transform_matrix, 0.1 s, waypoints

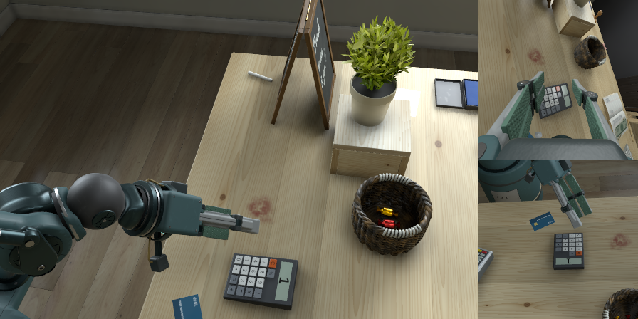R 445 338 145, 56 43 -71, 83 -25 50, 67. Camera 613 -169 952, -18 63 -76, 98 21 -6
matrix: -0.032 0.831 0.556 0.445 0.867 -0.254 0.429 0.338 0.498 0.495 -0.712 0.145; gripper: 0.067

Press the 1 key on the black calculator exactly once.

matrix: -0.046 0.819 0.572 0.440 0.862 -0.257 0.437 0.334 0.505 0.513 -0.694 0.170; gripper: 0.147
